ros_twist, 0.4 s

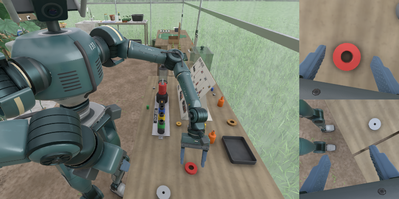R 381 -173 303, -6 42 -90, 99 16 1, 66. L 539 105 51, 14 -41 -90, -94 -34 0, 76. Base. Camera 579 -326 648, -41 72 -56, 87 49 -1

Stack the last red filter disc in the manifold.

right_twist: {linear: {x: 0.000, y: 0.000, z: 0.000}, angular: {x: 0.00, y: 0.00, z: 0.00}}
right_gripper: {position: 0.066}
left_twist: {linear: {x: 0.002, y: -0.003, z: -0.003}, angular: {x: 0.00, y: 0.01, z: -0.01}}
left_gripper: {position: 0.076}
cmd_vel: {linear: {x: 0.000, y: 0.000}, angular: {z: 0.000}}
